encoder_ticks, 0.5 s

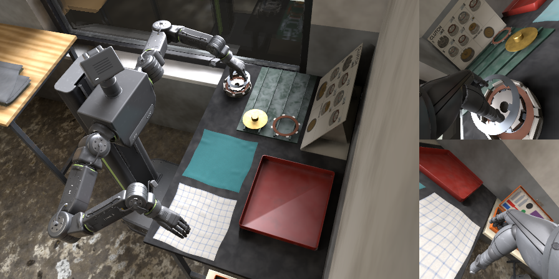R joints 38 77 -22 125 68 -81 40, 460 -332 173, 0 0 -100, 100 0 0, 81, tips 13 -10 103, 18 89 104, 3 90 105, -11 90 102, -24 88 86. L joints 112 118 -114 124 72 -54 11, 353 472 66, 1 0 -100, -100 -2 -1, 44, tips 13 -3 107, 12 -83 106, 5 -37 63, -8 -34 55, -18 -33 51. Torso joints 636. Base. Camera 949 -679 1422, -35 47 -81, 90 42 -14
2484,2928,1798,3474,2818,1124,2499,81,13,-10,103,18,89,104,3,90,105,-11,90,102,-24,88,86,3317,3395,749,3461,2867,1428,2175,44,13,-3,107,12,-83,106,5,-37,63,-8,-34,55,-18,-33,51,636,0,0,2048

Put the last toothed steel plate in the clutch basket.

2484,2928,1798,3474,2817,1125,2499,81,13,-10,103,18,89,104,3,90,105,-11,90,102,-24,88,86,3302,3416,732,3462,2864,1456,2151,80,13,31,92,15,-111,91,5,-37,63,-8,-34,55,-18,-33,50,636,0,0,2048
